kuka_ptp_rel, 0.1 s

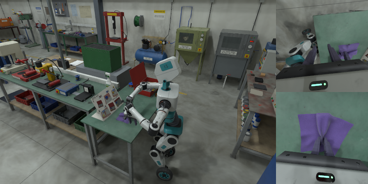R joints 87 -5 -96 72 -100 84 -86, 480 82 15, 15 -4 -99, -28 -96 0, 16. L joints 96 86 -81 120 -66 95 -62, 328 322 151, -5 -29 -95, 99 -17 0, 50. Torso joints 318. Base. Camera -59 1495 1219, 24 -83 -50, -96 -27 0

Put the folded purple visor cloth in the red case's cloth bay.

R: PTP_REL {A1 0.71, A2 0.25, A3 0.49, A4 0.64, A5 0.40, A6 0.60, A7 0.22}
R: GRIP(7.6)
L: PTP_REL {A1 0.05, A2 0.08, A3 0.04, A4 0.16, A5 0.03, A6 0.01, A7 0.09}
